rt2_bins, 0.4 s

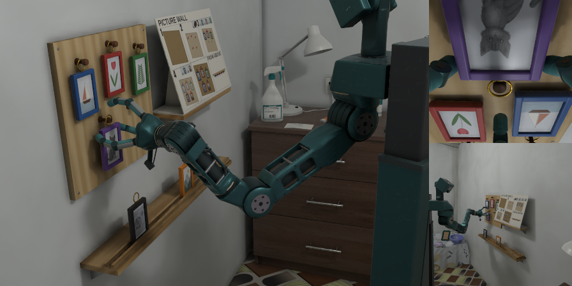R 491 493 1115, 89 42 17, -45 75 49, 91, tips 0 -57 152, 48 28 153, -43 25 152. Base. Camera -629 1132 1473, 71 -63 -32, -67 -74 -4

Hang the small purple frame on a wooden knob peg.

0 138 133 123 128 128 128 124 128 128 128 128 128 128 128 128 128 128 128 128
